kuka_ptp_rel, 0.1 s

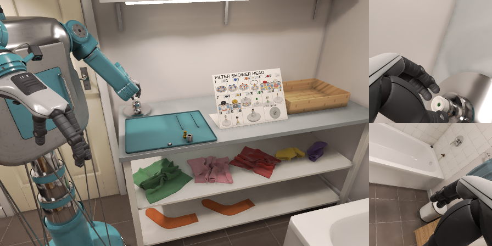R joints 66 32 -34 107 43 -109 39, 524 -216 1229, 0 0 -100, 100 0 0, 96, tips 15 -12 123, 21 106 124, 4 106 125. L joints 29 24 132 102 -6 -77 -55, -61 666 907, 0 0 -100, 0 -100 0, 29, tips 15 -25 125, 24 -69 125, 6 -69 125. Torso joints 431. Base. Camera 898 -427 1465, -43 77 -47, 88 48 -3

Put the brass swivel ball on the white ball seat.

R: PTP_REL {A1 0.00, A2 -0.01, A3 -0.01, A4 -0.12, A5 -0.01, A6 0.08, A7 -0.06}
L: PTP_REL {A1 3.08, A2 -2.23, A3 -2.98, A4 4.18, A5 -1.39, A6 -1.10, A7 0.87}
L: GRIP(22.7)
L: SET_thumb({thumb_x 0.0, thumb_y -3.0, thumb_z -1.0})
L: SET_index({index_x 0.0, index_y -1.0, index_z -1.0})
